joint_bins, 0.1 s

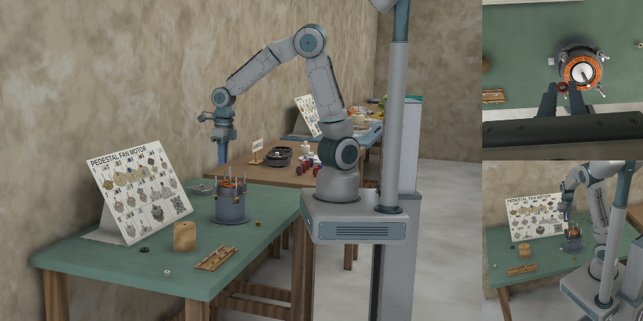R joints -26 13 -42 120 12 50 -1, 452 -79 1047, 1 0 -100, -38 -93 0, 16. Torso joints 549. Base. Camera 417 1822 1450, -2 -98 -21, -100 1 1

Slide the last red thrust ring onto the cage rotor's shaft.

132 126 126 131 128 127 124 34 128 128 128 128
